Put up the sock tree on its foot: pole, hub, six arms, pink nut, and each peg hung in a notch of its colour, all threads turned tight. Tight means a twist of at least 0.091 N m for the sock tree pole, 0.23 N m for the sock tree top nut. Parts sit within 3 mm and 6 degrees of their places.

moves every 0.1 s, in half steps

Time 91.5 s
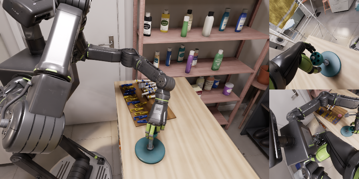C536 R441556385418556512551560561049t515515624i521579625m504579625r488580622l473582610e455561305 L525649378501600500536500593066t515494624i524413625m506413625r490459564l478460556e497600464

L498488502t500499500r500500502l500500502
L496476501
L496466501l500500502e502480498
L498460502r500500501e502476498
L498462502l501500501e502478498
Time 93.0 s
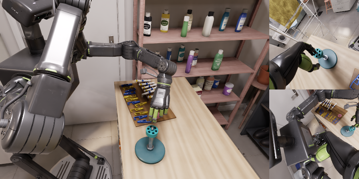C536 R441556385418556512551560561049t515515624i521579625m504579625r488580622l473582610e455561305 L528636391501600500531500595037t515480624i524428626m506428626r490460566l479461560e497594474

L525514597500488502500t500491500i500508500m500511500e489504571
L525520597500488502500t500491500i500506500m500506500
L523522595501486504500t500497500i500503500m500503500
L524522593500484502500t499500500i500501500
L524526593502484502500t500496499i500504499m500503499r500500499l500500499
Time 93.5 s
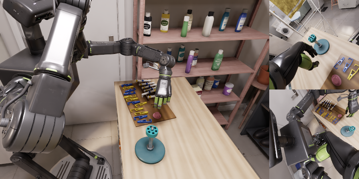C536 R441556385418556512551560561049t515515624i521579625m504579625r488580622l473582610e455561305 L536643417499600500518500598021t515472625i524436626m506437626r490460566l479461560e493597493

L525526595502484502500t499500500i500501500m500501500r500501500l500499500e477510551
L522528593502482500500t500498500m500499500r500501500e475504552
L522530593500480500500m500499500r500500501e475510548
L524530591500480500500r500499500e474514542
L524530591500480498500l500501500e477512537
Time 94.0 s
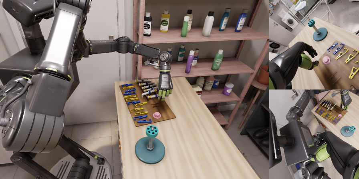C536 R441556385418556512551560561049t515515624i521579625m504579625r488580622l473582610e455561305 L542651441498600500502500600018t515470624i524437626m506437625r490460567l479460560e485600508

L522530592500482498500e478512533
L522532592500482498500e477512529
L524532591500480498500e478510525
L522534590500482498500
L521536588502484498500
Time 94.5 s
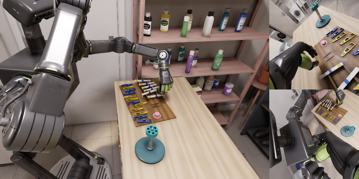C536 R441556385418556512551561561049t515515624i521579625m504579625r488580622l473582610e455561305 L550662469500600499483501598018t515470624i524437626m506437625r490459566l479461560e479603516

L520538582502484500500
L517538568500488500500
L510536543500492498500
L503530518
L499514504
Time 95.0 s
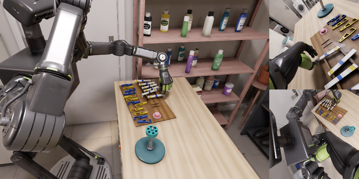C536 R441556385418556512551561561049t515515624i521579625m504579625r488580622l473582610e455561305 L554672482500600499474501597018t515470624i524437626m506437625r490459566l479461560e478608516

hold
hold
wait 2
L497496496
L497496494
hold
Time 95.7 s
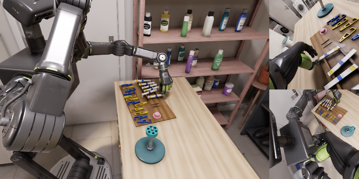C536 R441556385418556512551561561049t515515624i521579625m504579625r488580622l473582610e455561305 L554672482500600499474501597018t515470624i524437626m506437625r490459566l479461560e478608516

hold
L498504498502500502500
L498514498
L498518498
L498516498
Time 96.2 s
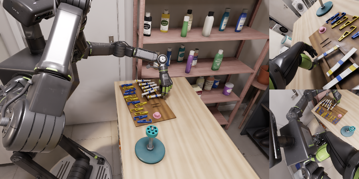C536 R441556385418556512551561561049t515515624i521579625m504579625r488580622l473582610e455561305 L554675482499600500474500597018t515470624i524437626m506437625r490459566l479461560e479609514

L498514498
L498512498
L498506498
hold
hold
Lt500495500i500506500m500505500
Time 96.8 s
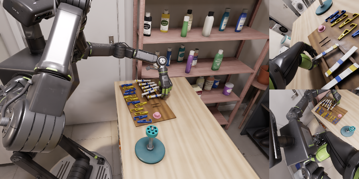C536 R441556385418556512551561561049t515515624i521579625m504579625r488580622l473582610e455561305 L554678482499600500474500597018t515470624i524437626m506437625r490459566l479461560e479611513

hold
Lt500495500i500506500m500505500
Lt500495500i500507500m500505500
Lt500500499i500501500m500505500
Lt501492497i499504498m500503498r500500499
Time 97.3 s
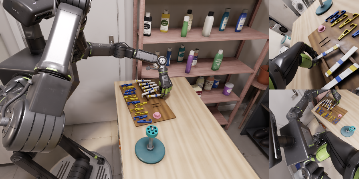C536 R441556385418556512551561561049t515515624i521579625m504579625r488580622l473582610e455561305 L554677482499600500474500597008t515467625i524444627m507443626r490459566l479461560e479611513

Lt502484494i498507496m499505496r500500497l501500498
Lt502477492i498510496m499507496
L498494498t502479493m499508496r500500497l501499497
L498482498t502481493r500500497
L495464495i497511496r500500497l501500497e500478510
